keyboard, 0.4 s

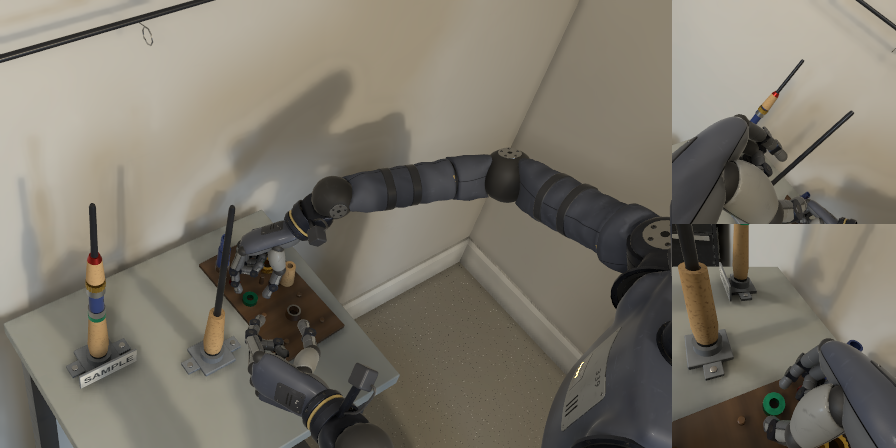R 83 1267 915, -3 92 -39, -100 1 10, 20, tips 15 22 124, 15 71 125, 7 43 74, -10 41 66, -22 39 59. L 107 997 665, 1 25 97, 100 0 -1, 27, tips 15 -18 125, 15 -76 125, 6 -43 74, -10 -40 66, -21 -39 60. Camera 1303, 14 75 64, 98 -18 0

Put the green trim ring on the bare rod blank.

R> a1 f13 s2
